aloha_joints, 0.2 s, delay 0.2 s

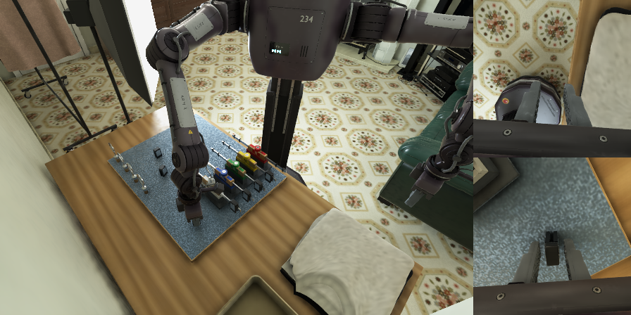R joints 90 19 -135 63 -47 19 -158, 575 -207 801, 0 0 -100, 87 49 0, 29. L joints 113 75 -130 99 -72 3 -9, 427 431 926, 0 0 -100, 85 -53 0, 28. Torso joints 774. Base. Camera 958 25 1542, -67 -16 -73, -24 97 0
[1.973, 1.304, -2.263, 1.733, -1.252, 0.055, -0.157, 0.26, 1.564, 0.330, -2.361, 1.097, -0.829, 0.327, -2.751, 0.26, 0.774, 0.000, 0.000, 0.000]

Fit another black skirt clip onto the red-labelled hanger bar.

[1.973, 1.303, -2.263, 1.733, -1.252, 0.055, -0.157, 0.26, 1.564, 0.330, -2.362, 1.096, -0.830, 0.328, -2.751, 0.00, 0.774, 0.000, 0.000, 0.000]
